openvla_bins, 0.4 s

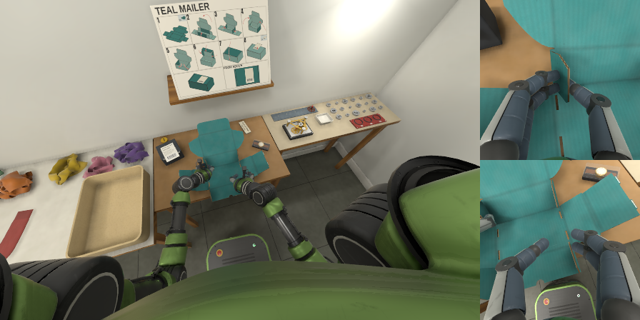R 8 81 824, -6 -24 97, 100 -5 5, 34, tips 0 -26 145, 12 25 146, -12 25 147. L -194 37 914, -7 -32 95, 100 -8 5, 0, tips 0 9 146, 12 -8 146, -12 -6 146. Base. Camera 851, 0 -52 -86

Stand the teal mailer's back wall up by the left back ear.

130 143 131 135 129 125 69 128 128 128 128 128 128 128 128 128 128 128 128 128 128 128 0 128 128 128 128 128 128 128 128 128 128 128 128
